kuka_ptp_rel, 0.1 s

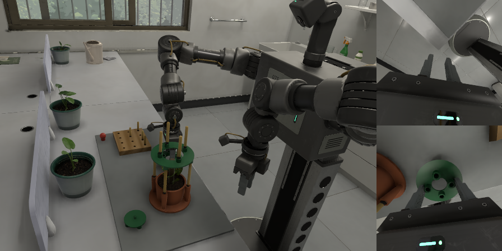R joints 97 30 -121 114 -62 -5 -2, 460 -225 76, 0 0 -100, -13 -99 0, 73. L joints 122 30 -114 135 -65 15 133, 391 200 247, 0 0 -100, -87 -50 0, 30. Torso joints 708. Base. Camera 814 666 773, -38 -78 -49, -92 39 8

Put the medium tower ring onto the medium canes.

R: PTP_REL {A1 3.18, A2 0.32, A3 0.94, A4 1.23, A5 -1.11, A6 3.03, A7 2.78}
R: GRIP(67.2)
L: PTP_REL {A1 -0.30, A2 -0.06, A3 -0.13, A4 -0.07, A5 0.03, A6 -0.33, A7 -0.07}
SET_torso({t1 1.9})
